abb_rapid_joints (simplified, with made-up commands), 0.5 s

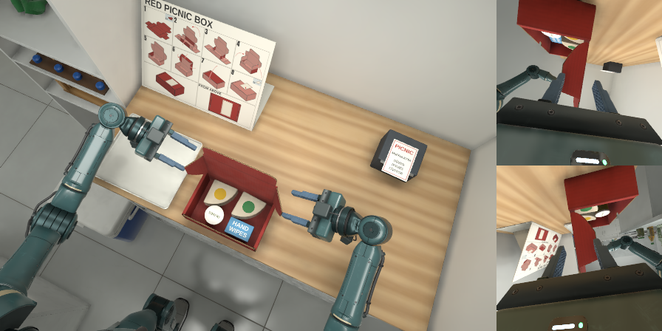R joints 39 27 -13 75 91 -94 108, 532 -169 159, 2 87 -49, -100 1 -4, 53. L joints 39 23 -14 73 93 -92 106, 536 138 162, 0 -91 -42, 100 -2 5, 53. Torso joints 488. Base. Camera 317 -143 967, 31 14 -94, 41 -91 0
T_ROB_R: MoveAbsJ [38.6,26.6,-12.9,75.3,90.8,-94.3,107.7], v10, fine, tool0;
T_ROB_R: g_MoveTo 52.7;
T_ROB_L: MoveAbsJ [39.1,23.2,-13.8,73.1,92.8,-92.3,105.9], v10, fine, tool0;
T_ROB_L: g_MoveTo 52.7;
Set_torso [487.7];
Set_base [0.0,0.0,0.0];

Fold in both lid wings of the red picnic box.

T_ROB_R: MoveAbsJ [38.3,21.5,-14.3,74.9,90.8,-91.4,110.8], v100, fine, tool0;
T_ROB_R: g_MoveTo 52.6;
T_ROB_L: MoveAbsJ [39.5,18.9,-16.7,74.6,90.1,-89.0,111.0], v100, fine, tool0;
T_ROB_L: g_MoveTo 52.3;
Set_base [0.1,0.1,0.0];
